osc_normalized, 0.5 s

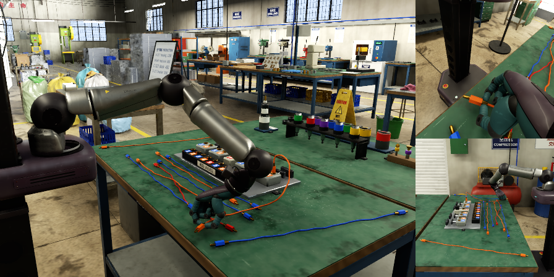R 354 -308 16, -38 -15 -91, -37 93 0, 1, tips 17 33 107, 19 53 108, 7 44 67, -10 42 60, -22 41 54. Base. Camera -91 -1014 510, 53 80 -27, 84 -55 0

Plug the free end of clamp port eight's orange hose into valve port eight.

[0.099, 0.078, 0.095, 0.083, -0.217, -0.088, 1.00, 0.008, 0.054, -0.026, 0.009, -0.045, -0.029, 0.000, 0.001, -0.004, -0.006, 0.000, -0.007, 0.000, -0.002, -0.002, 0.000, 0.000, 0.000]
